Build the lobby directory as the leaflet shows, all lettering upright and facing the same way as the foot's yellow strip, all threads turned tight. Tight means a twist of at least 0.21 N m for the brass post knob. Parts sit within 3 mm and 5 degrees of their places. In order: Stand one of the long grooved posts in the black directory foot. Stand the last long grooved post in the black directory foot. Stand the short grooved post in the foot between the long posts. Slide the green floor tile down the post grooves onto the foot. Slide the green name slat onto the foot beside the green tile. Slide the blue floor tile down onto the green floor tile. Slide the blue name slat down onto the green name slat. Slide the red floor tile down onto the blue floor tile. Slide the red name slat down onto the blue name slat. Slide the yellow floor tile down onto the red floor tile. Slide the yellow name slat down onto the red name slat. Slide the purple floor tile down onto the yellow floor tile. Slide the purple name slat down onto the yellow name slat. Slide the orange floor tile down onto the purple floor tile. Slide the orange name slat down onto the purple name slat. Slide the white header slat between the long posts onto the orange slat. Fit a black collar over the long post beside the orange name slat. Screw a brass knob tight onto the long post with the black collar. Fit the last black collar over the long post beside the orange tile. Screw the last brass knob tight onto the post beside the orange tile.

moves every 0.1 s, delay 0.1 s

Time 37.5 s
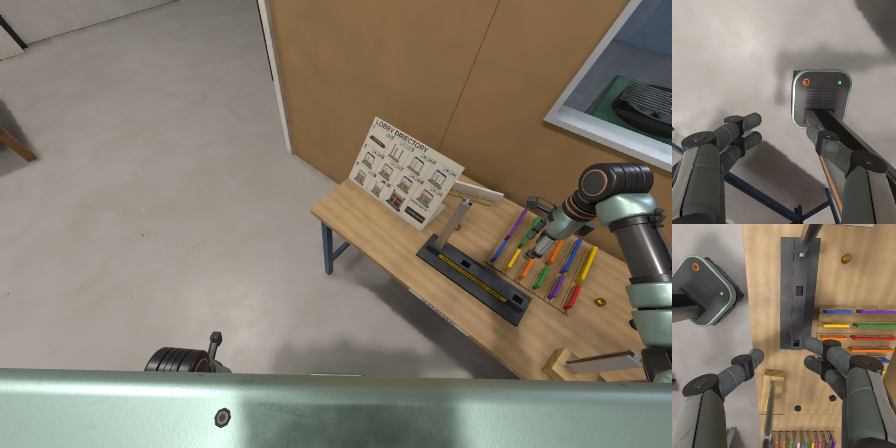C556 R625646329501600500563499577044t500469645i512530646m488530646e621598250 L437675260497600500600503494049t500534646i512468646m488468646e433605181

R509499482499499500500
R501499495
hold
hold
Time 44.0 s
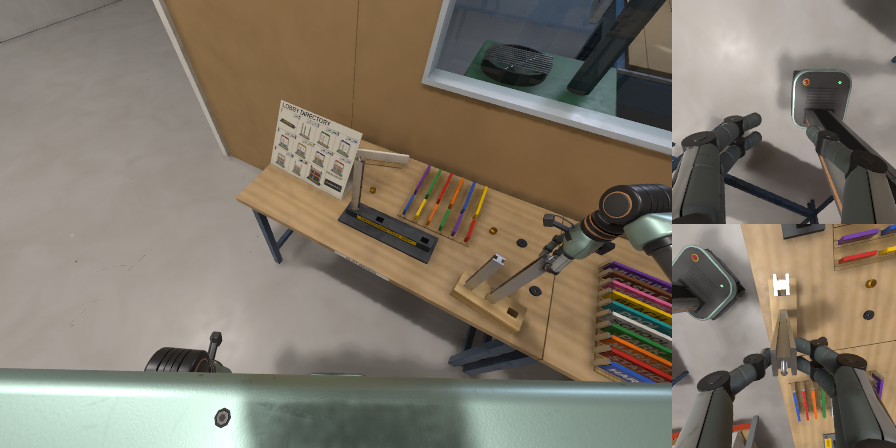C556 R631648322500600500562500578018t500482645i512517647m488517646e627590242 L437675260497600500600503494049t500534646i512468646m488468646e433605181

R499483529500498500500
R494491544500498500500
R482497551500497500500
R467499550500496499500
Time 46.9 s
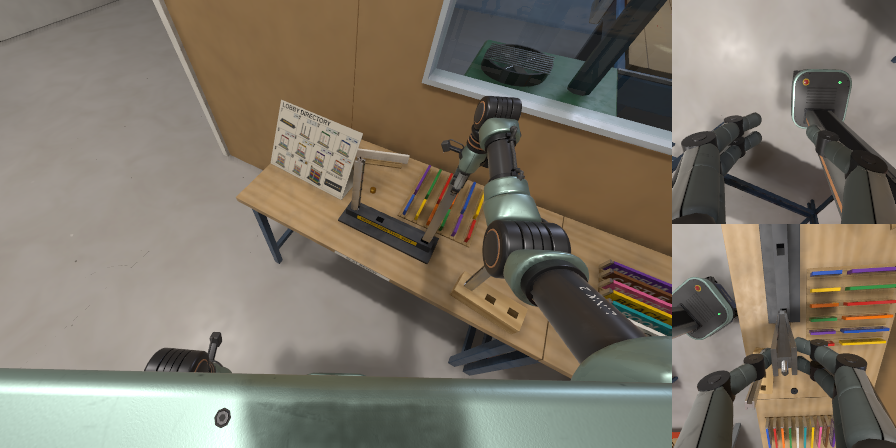C556 R586645379500600500551500586018t500482645i512517647m488518646e575595300 L437675259497600500600503494049t500534646i512468646m488468646e433605180

R500502500
R500502500
R500502500
R500502500
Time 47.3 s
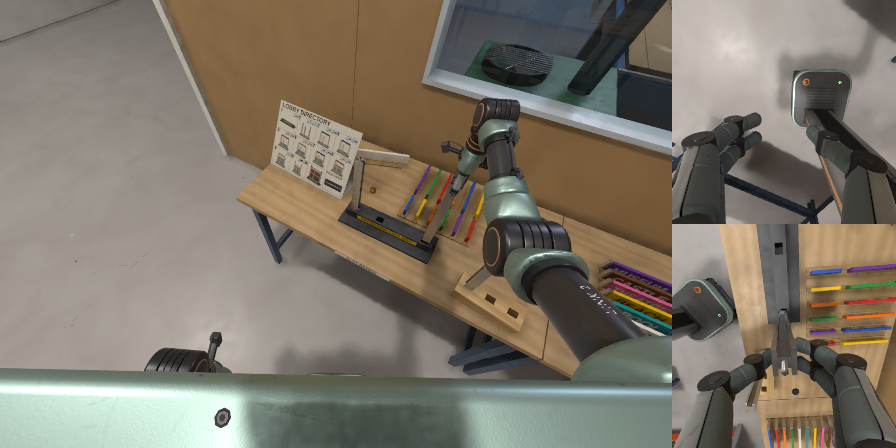C556 R587646379500600500553500585018t500482645i512517647m488518646e575594301 L437675259497600500600503494049t500534646i512468646m488468646e433605180

R500502500
R500502500
hold
hold
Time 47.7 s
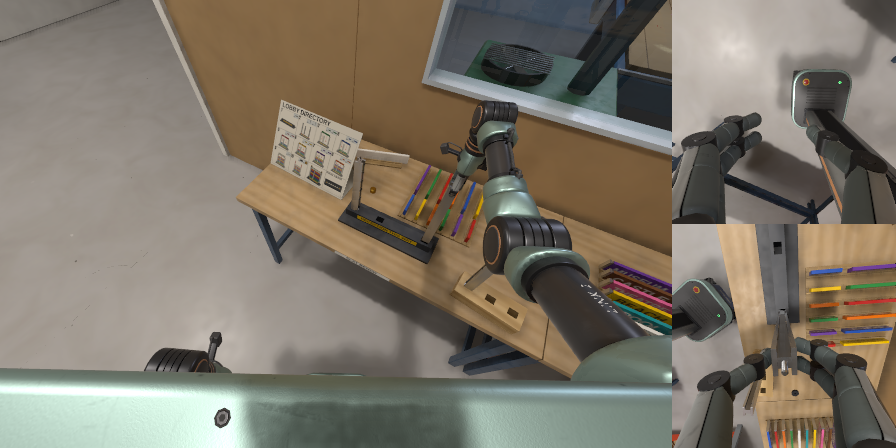C556 R587648380500600500553500585018t500482645i512517647m488518646e574593301 L437675259497600500600503494049t500534646i512468646m488468646e433605180

R499498498
hold
hold
hold
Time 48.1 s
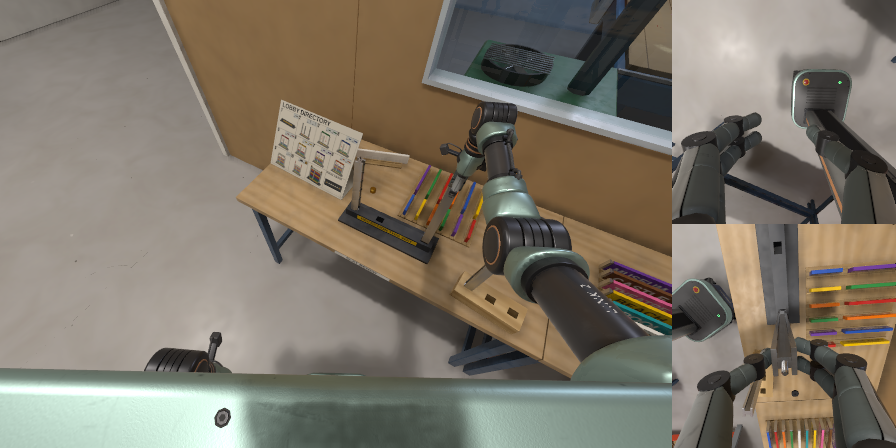C556 R587649380500600500553500585018t500482645i512517647m488518646e574594301 L437675259497600500600503494049t500534646i512468646m488468646e433605180

R500499499
R500501499
R500503499
R500503499
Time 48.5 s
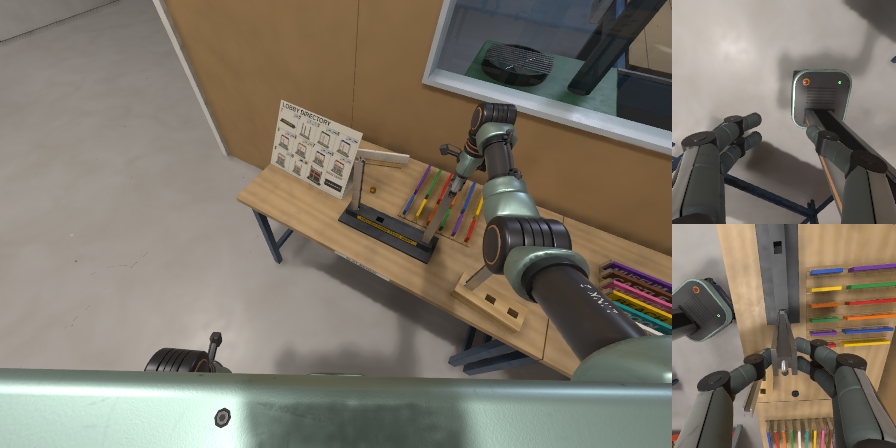C556 R587649380500600500553500585018t500482645i512517647m488518646e574593301 L437675259497600500600503494049t500534646i512468646m488468646e433605180

R499503499
hold
hold
R500498498
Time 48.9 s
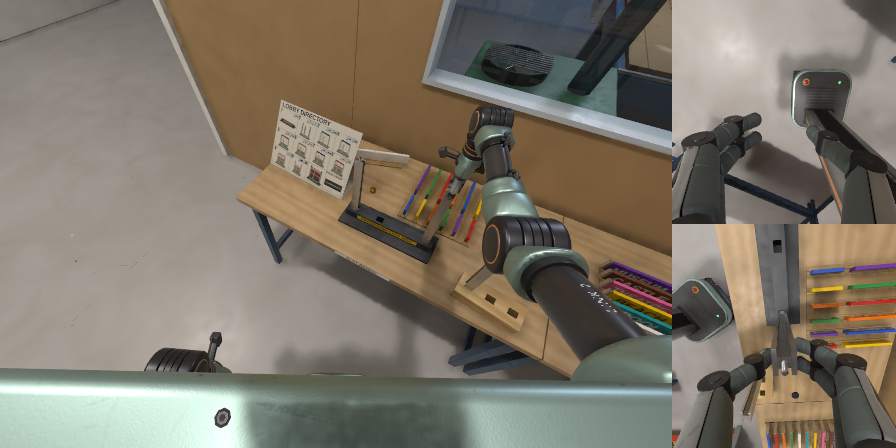C556 R587651380500600500553500585018t500482645i512517647m488518646e574593301 L437675259497600500600503494049t500534646i512468646m488468646e433605180

R500498498t500523489i500479490m500481492
R500498498
R499504498
R499511497
R498514496
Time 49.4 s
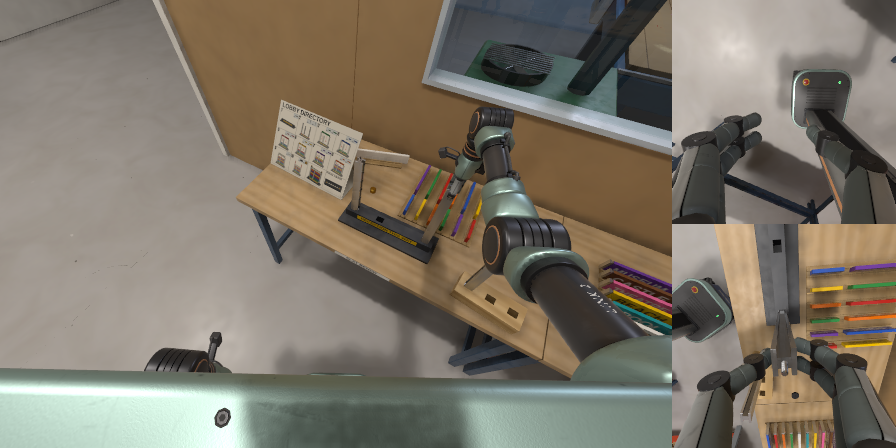C556 R587652380500600500553500585018t500482645i512517647m488517646e574594301 L437675259497600500600503494049t500534646i512468646m488468646e433605180

R498512496
R499507497
R499501498t500519492i500483493m500485494
Rt500507497i500493498m500494498
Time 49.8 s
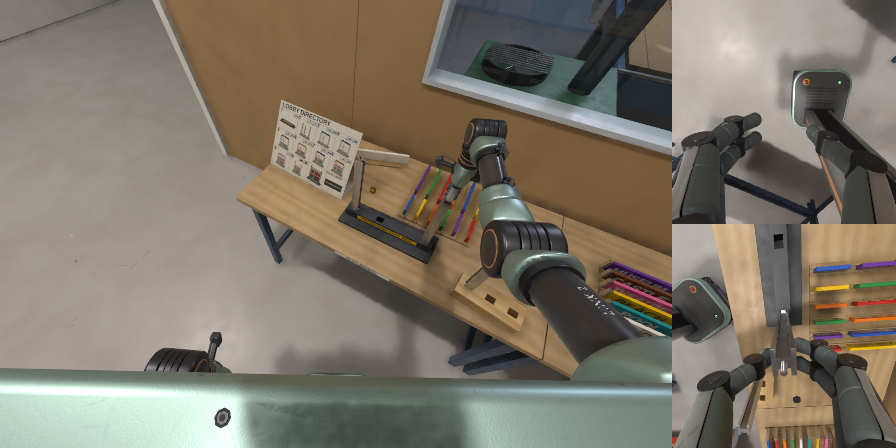C556 R586658379500600500553500585018t500482645i512517646m488517646e574595300 L437675259497600500600503494049t500534646i512468646m488468646e433605180

Rt500499500i500501500m500501500
Rt500498500i500502500m500502500
Rt500498500i500503500m500503500
R500498499t500497500i500504500m500504500
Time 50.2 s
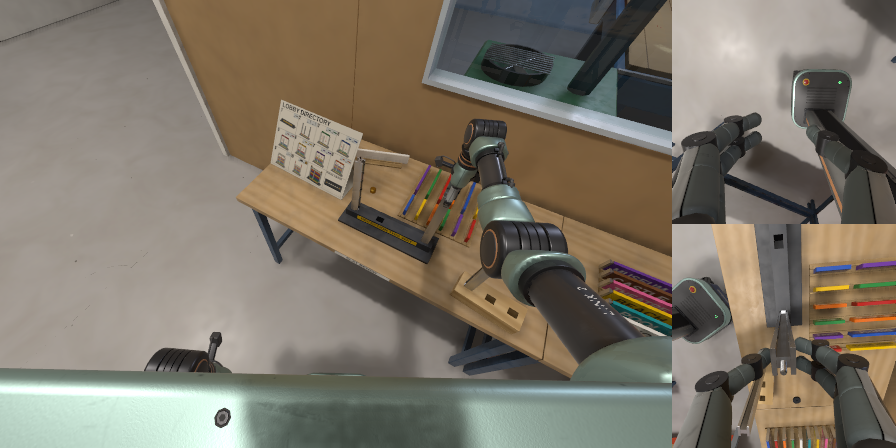C556 R586658379500600500553500585022t500480645i512519647m488519647e574595300 L437675259497600500600503494049t500534646i512468646m488468646e433605180

Rt500489500i500511500m500510500
hold
Rt500493500
hold
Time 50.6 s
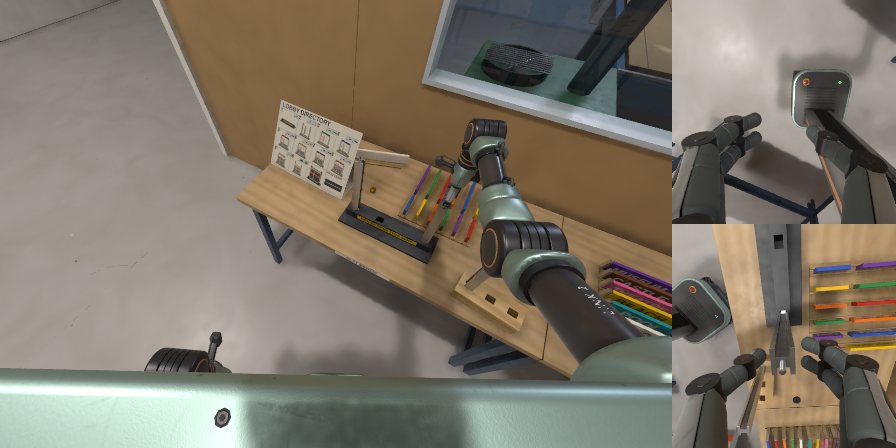C556 R586658379500600500553500585040t500470645i512528647m488528647e574595301 L437675259497600500600503494049t500534646i512468646m488468646e433605181

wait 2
R500498498
R500496498
R500493499
R500481499
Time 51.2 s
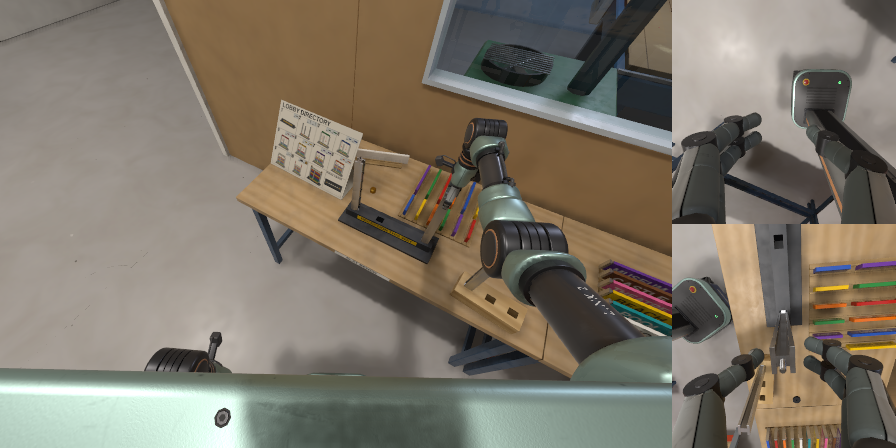C556 R587658379500600500553500585043t500469645i512530647m488530647e574595300 L437675259497600500600503494049t500534646i512468646m488468646e433605181

R501468497
R512475484500501500500
R525490469500503500500
R532504457500504501500
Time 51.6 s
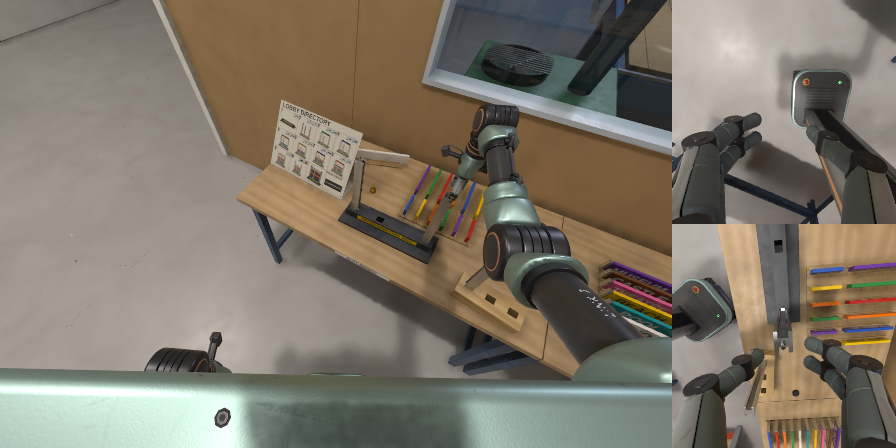C556 R589648377501600500553499585043t500469645i512530647m488530647e576597298 L437675259497600500600503494049t500534646i512468646m488468646e433605180

R532511451500504501500
R531515447499504500500
R529515447499504500500
R527514448500504500500
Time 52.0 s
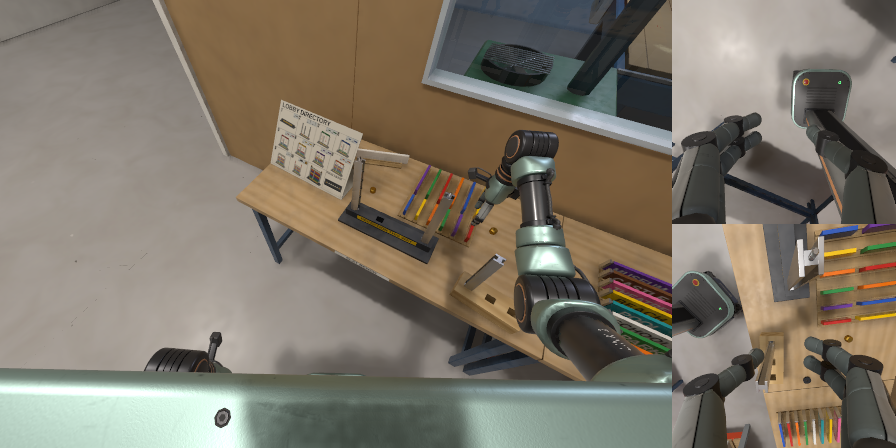C556 R602652357500600500558499581043t500469645i512530647m488530647e590609279 L437675259497600500600503494049t500534646i512468646m488468646e433605181

R525512451500503500500
R521510459499502501500
R516507471
R509504485
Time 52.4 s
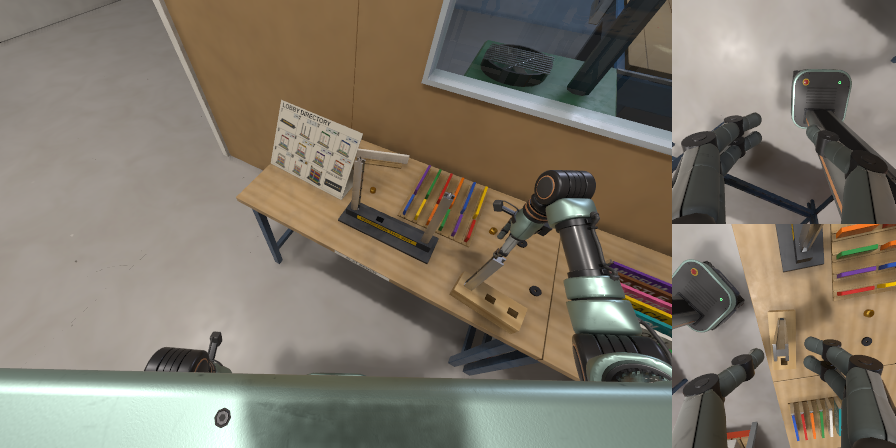C556 R613658336500600500562500578043t500469645i512530647m488530647e606611258 L437675260497600500600503494049t500534646i512468646m488468646e433605181

R502501495
hold
hold
hold
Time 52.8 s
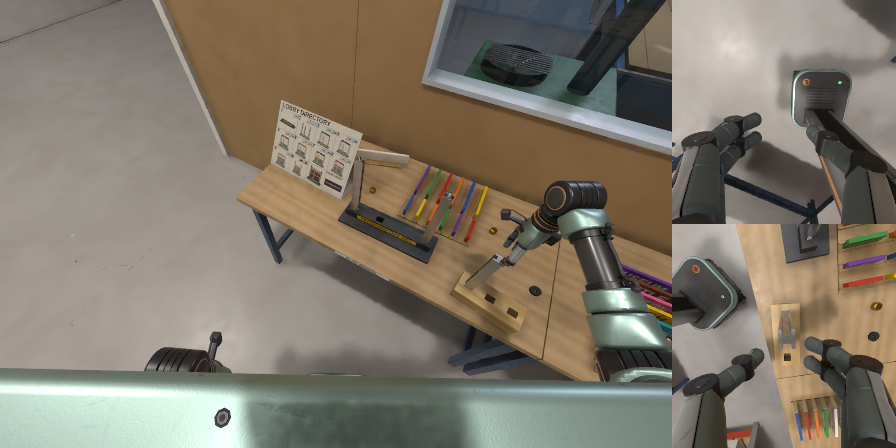C556 R615659332500600500562500578043t500469645i512530647m488530647e609609254 L437675260497600500600503494049t500534646i512468646m488468646e433605181

hold
R501515500t500503500i500496500m500497500
R501530501i500497499
R499532500t500512497i500490498m500491498
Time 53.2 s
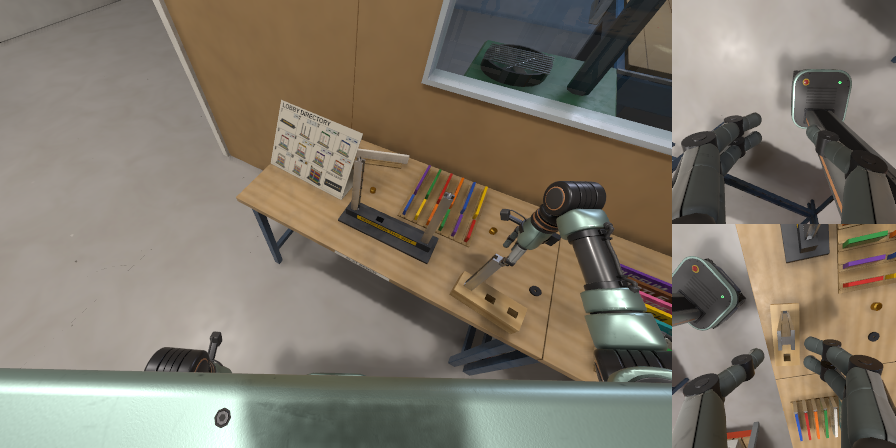C556 R616662333500600500562500578043t500470645i512530647m488529647e608610254 L437675260497600500600503494049t500534646i512468646m488468646e433605181

R499524500t500503500i500497500m500498500
R499513499t500510497i500491498m500492498
R499503499t500496502i500502501m500502501
hold
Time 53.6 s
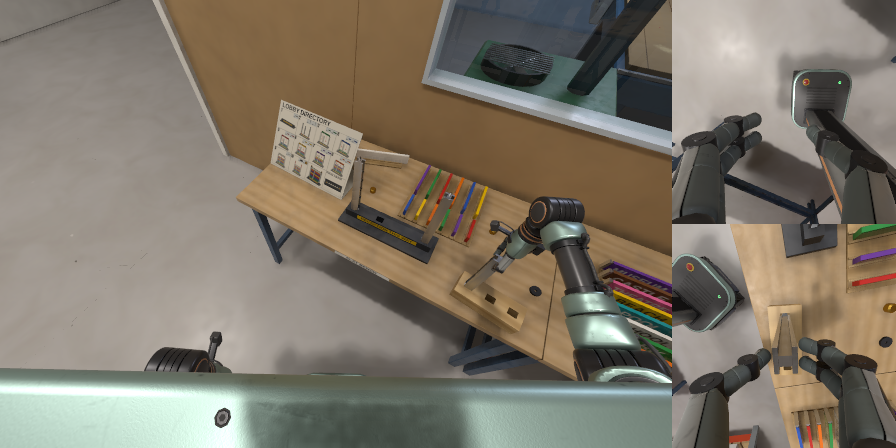C556 R616673333500600500562501578029t500477644i512523646m488524646e604613254 L437675259497600500600503494049t500534646i512468646m488468646e433605181

hold
hold
Rt500499500
hold
R499499500
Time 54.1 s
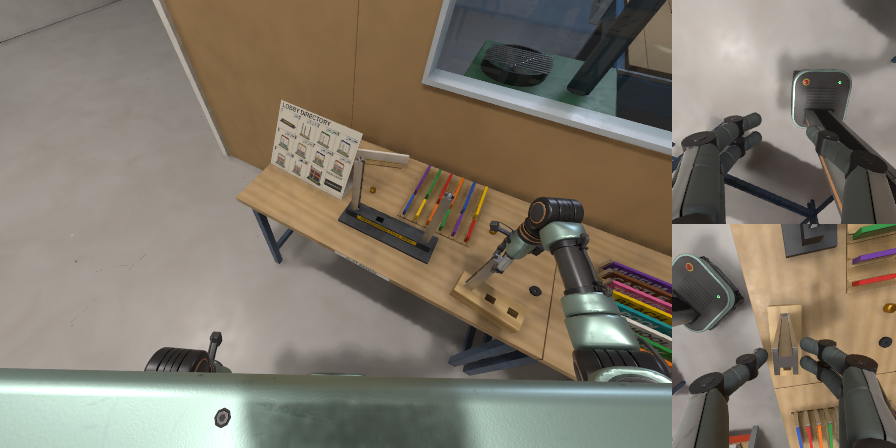C556 R616673333500600500562500578035t500473646i512525647m488525647e604613254 L437675260497600500600503494049t500534646i512468646m488468646e433605181

hold
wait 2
Rt500509500i500491500m500492500
R500499500t500513500i500488500m500488500
Rt500512500i500488500m500488500
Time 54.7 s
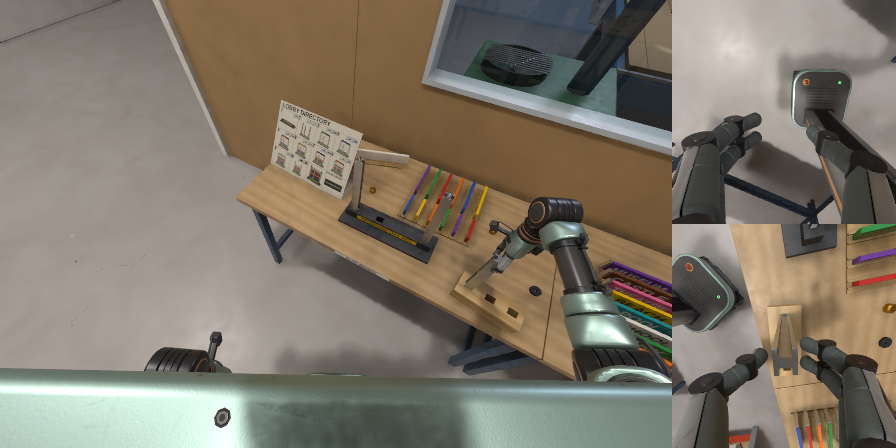C556 R616673333500600500562500578033t500474646i512524647m488525647e604613255 L437675260497600500600503494049t500534646i512468646m488468646e433605181

Rt500504499i500496499m500497499
Rt500512494i500491496m500491496
Rt500522489i500484493m500485493
Rt500525487i500481492m500482492
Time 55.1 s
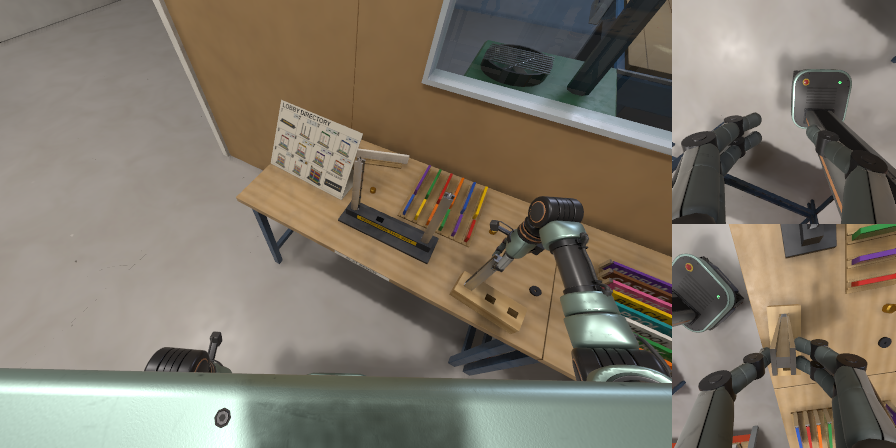C556 R616673333500600500562500578020t500481646i512518647m488518647e604613255 L437675260497600500600503494049t500534646i512468646m488468646e433605181

R499498499t500525487i500480491m500480492
Rt500525488i500480492
R499497499
R499492499
R499486499
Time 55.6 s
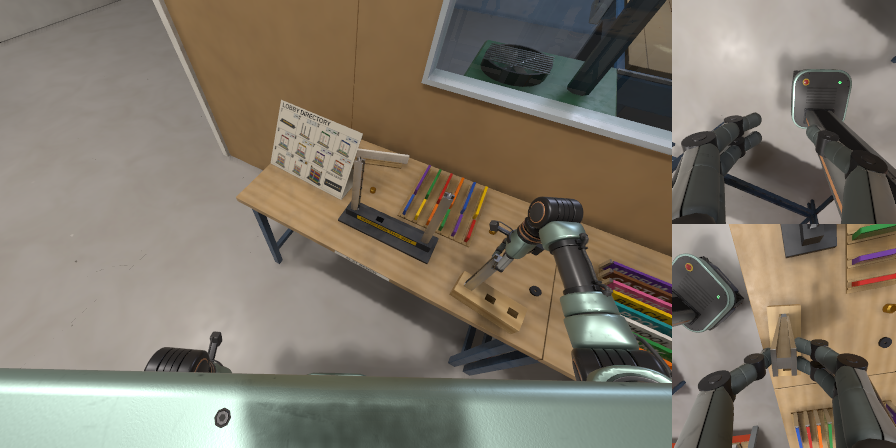C556 R616673333500600500562500578018t500483645i512517646m488518646e604613255 L437675259497600500600503494049t500534646i512468646m488468646e433605181

R499482499
R499477499
R500475499
R499476498
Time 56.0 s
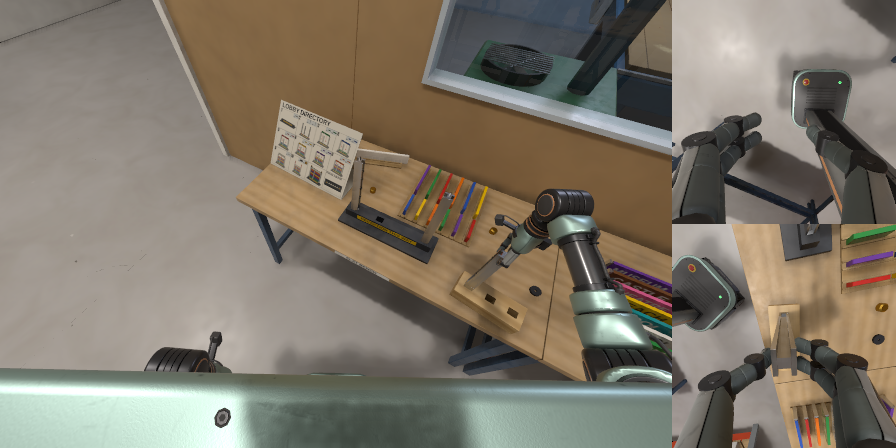C556 R616665333500600500562500578018t500483645i512517646m488518646e606612254 L437675259497600500600503494049t500534646i512468646m488468646e433605181

R495478493500502500500
R489480487500506500500
R481488475500512500500
R474496465500518500500
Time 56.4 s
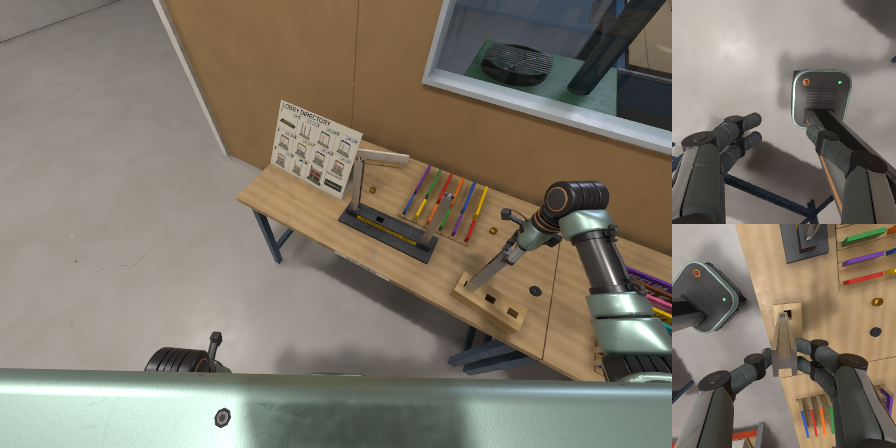C556 R613657329500600500567500574018t500483645i512517646m488518646e610609251 L437675259497600500600503494049t500534646i512468646m488468646e433605181

R470499460500520500500
R469499460500520501500
R469499460500520501500
R470500462499520501500
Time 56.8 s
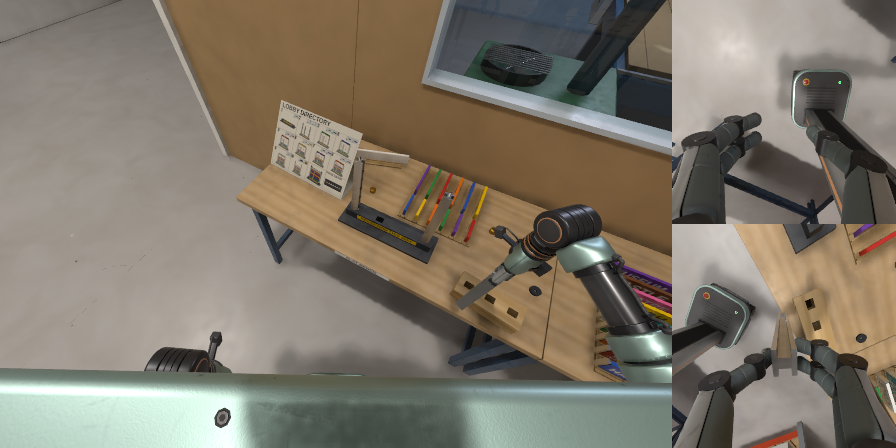C556 R600657313500600501586499551018t500483645i512518647m488518646e615606237 L437675260497600500600503494049t500534646i512468646m488468646e433605181

R475500468499517500500
R480499475500513500500
R489499486500508501500
R496499496
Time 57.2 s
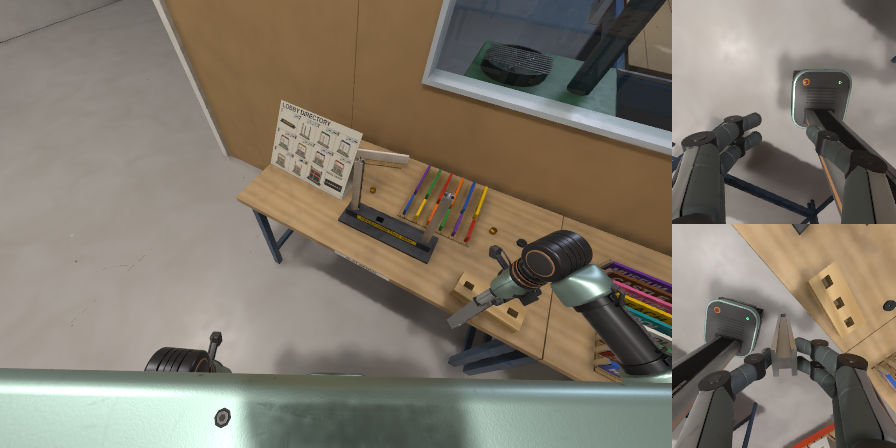C556 R590657300500600501595499530018t500483645i512518647m488518646e618603226 L437675260497600500600503494049t500534646i512468646m488468646e433605181

hold
hold
hold
hold
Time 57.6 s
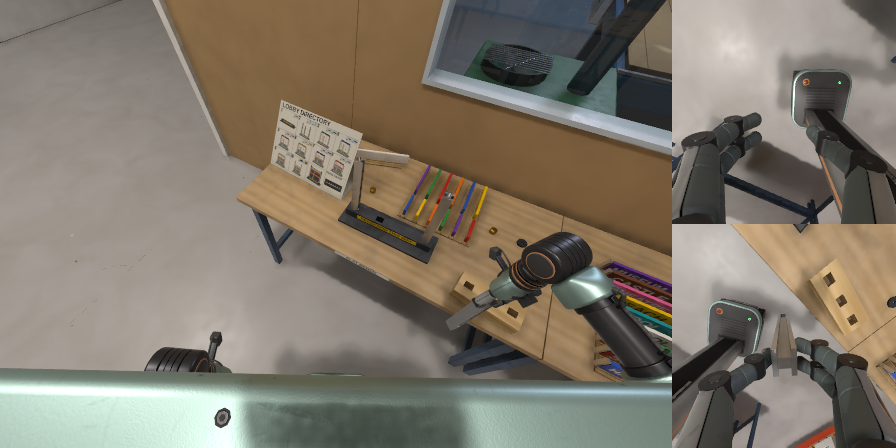C556 R590657300500600500596500529018t500483645i512518647m488518646e618603225 L437675260497600500600503494049t500534646i512468646m488468646e433605181

B501499503
B505495511
B510491522
B514486534
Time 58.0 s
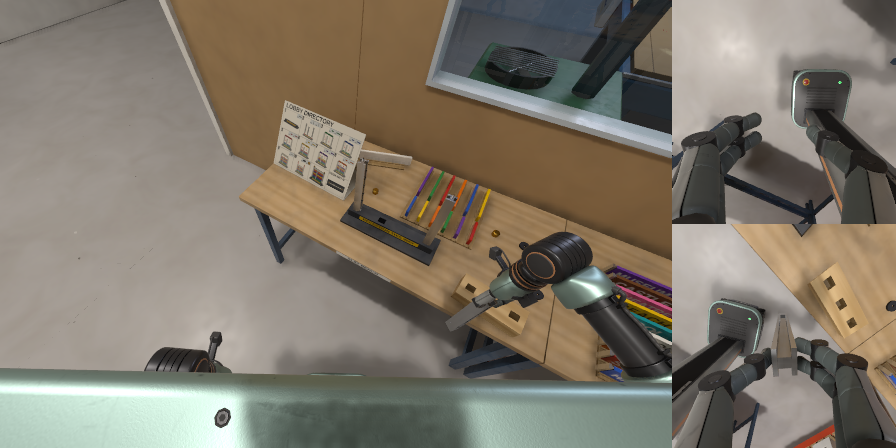C556 R590657300500600500596500529018t500483645i512518647m488518646e619603226 L437675260497600500600503494049t500534646i512468646m488468646e433605182

B519482545
B524478554
B528475563
B530474569
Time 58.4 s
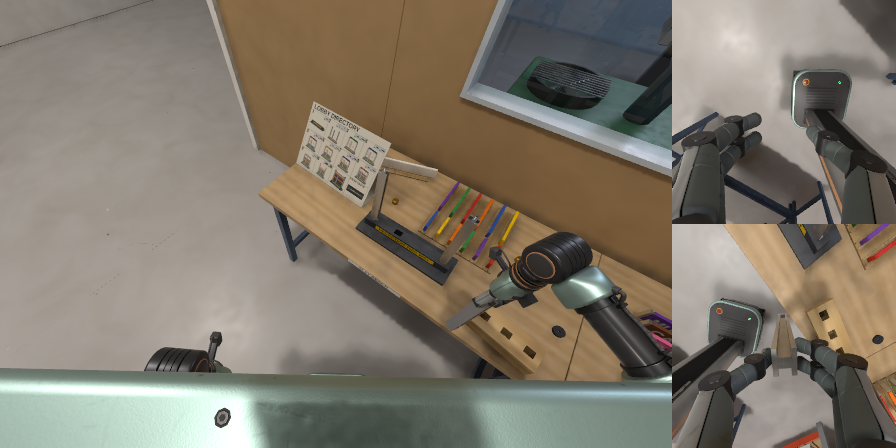C556 R590657300500600500596500529018t500483645i512518647m488518646e617603222 L437675260497600500600503494049t500534646i512468646m488468646e430605182

B532472573
B534471577
B534471576
B533472575
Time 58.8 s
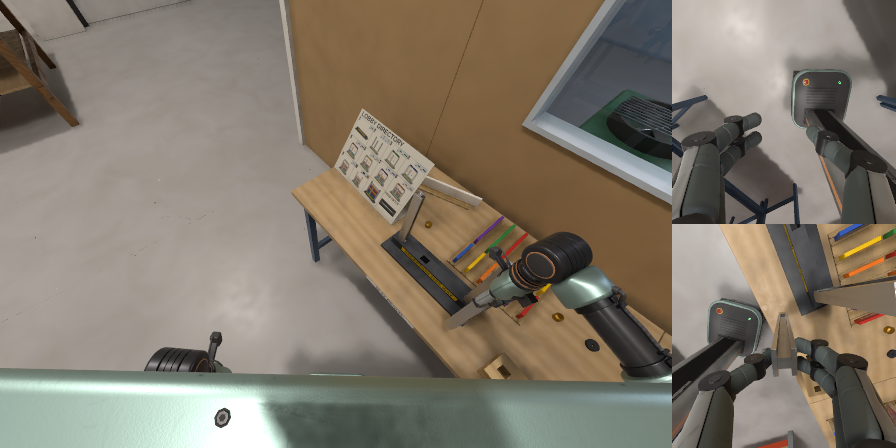C556 R590657300500600500596500529018t500483645i512518647m488518646e616603221 L437675260497600500600503494049t500534646i512468646m488468646e429605182

B531473571
B529475566
B525477558
B521480550
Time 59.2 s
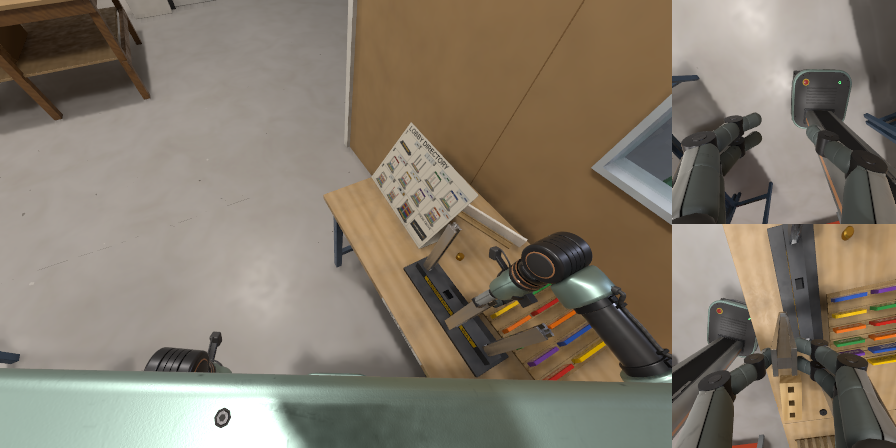C556 R590658300499600500596501529018t500483645i512518647m488518646e616603221 L436675259497600500600503494049t500534646i512468646m488468646e429605181

B517484541
B513488531
B508493518
hold
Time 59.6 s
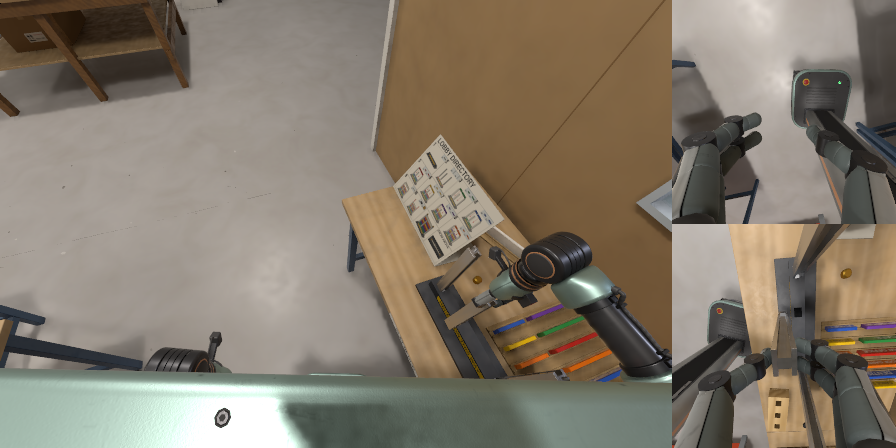C556 R590657300499600500596501529018t500483645i512518647m488518646e617603224 L436675259497600500600503494049t500534646i512468646m488468646e431605181

hold
hold
hold
hold
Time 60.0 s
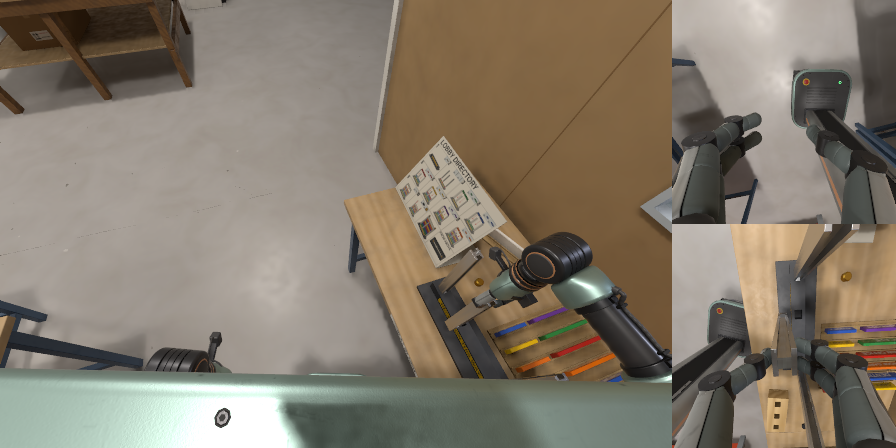C556 R590657300500600500596500529018t500483645i512518647m488518646e618603226 L437675260497600500600503494049t500534646i512468646m488468646e433605182

Rt500524489i500479491
hold
hold
hold
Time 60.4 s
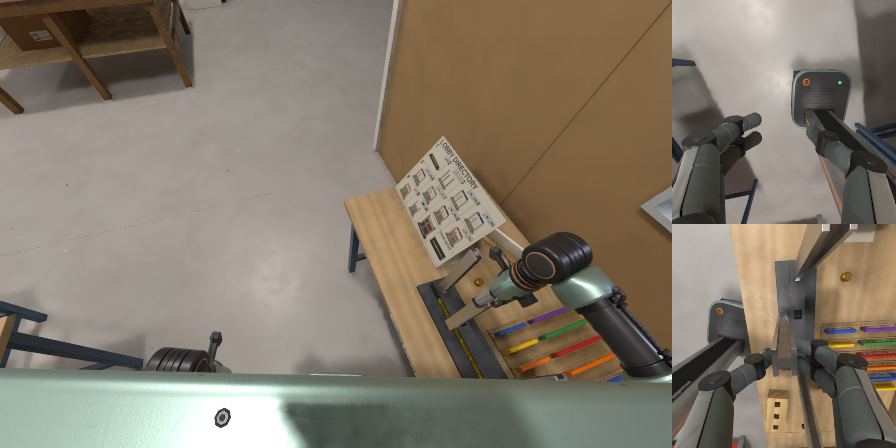C556 R590657300500600500596500529018t500483645i512518647m488518646e618603225 L437675259497600500600503494049t500534646i512468646m488468646e432605181

R501498499
R511498503
R521499507
R523499508
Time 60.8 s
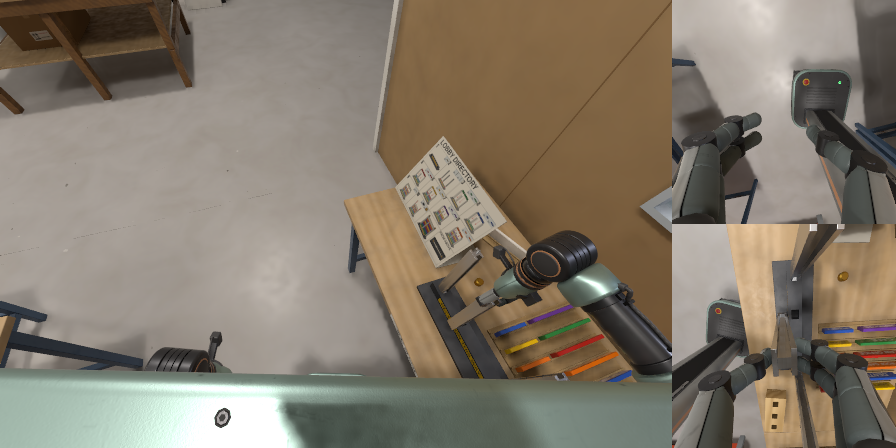C556 R594657301500600500596500529018t500483645i512518647m488518646e621600226 L437675260497600500600503494049t500534646i512468646m488468646e433605181

R520499507
R511498503
hold
R498498499
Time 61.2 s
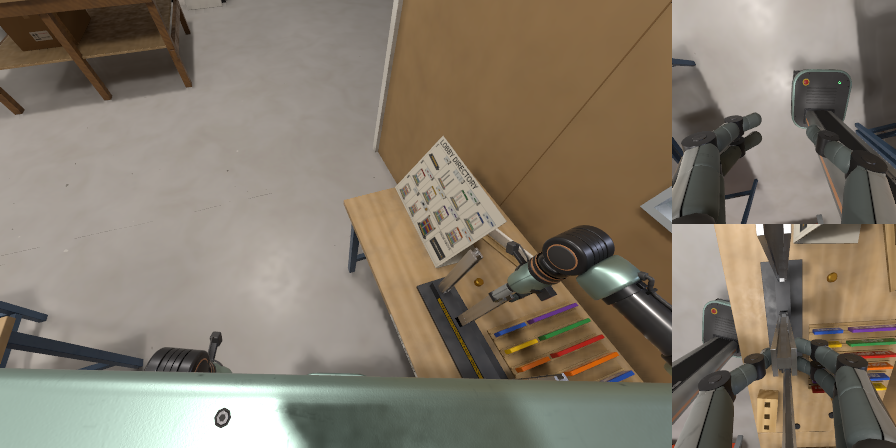C556 R601658303499600500596501529018t500483645i512517647m488518646e626592228 L437675259497600500600503494049t500534646i512468646m488468646e432605181

hold
hold
hold
hold
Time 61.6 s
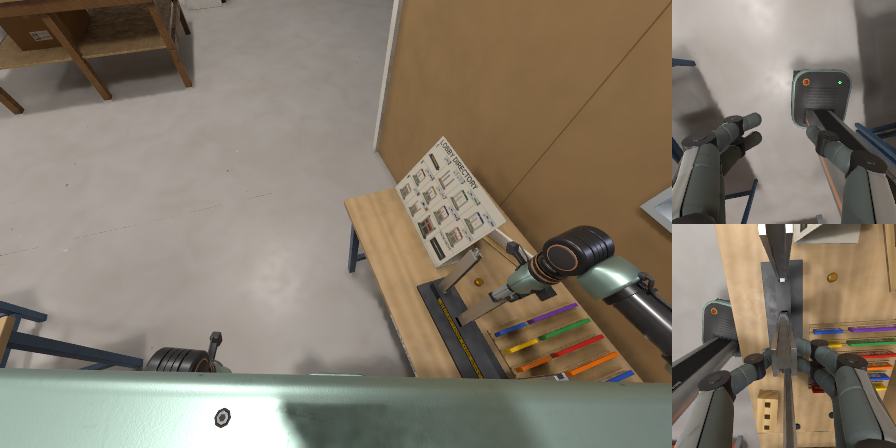C556 R601657303500600500596500529018t500483645i512517647m488518646e627592228 L437675260497600500600503494049t500534646i512468646m488468646e433605181

hold
R498499500
hold
hold
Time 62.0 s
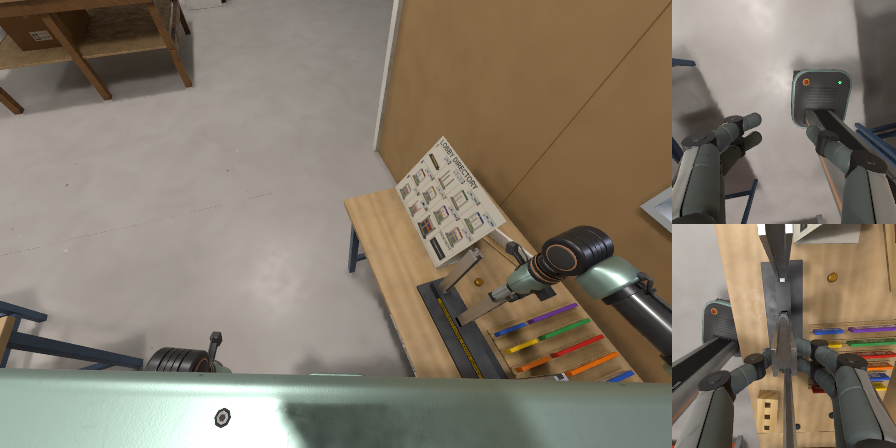C556 R601658303499600500596500529018t500483645i512517647m488518646e626592228 L437675260497600500600503494049t500534646i512468646m488468646e433605181

hold
R499500500
R500502500
R500503500
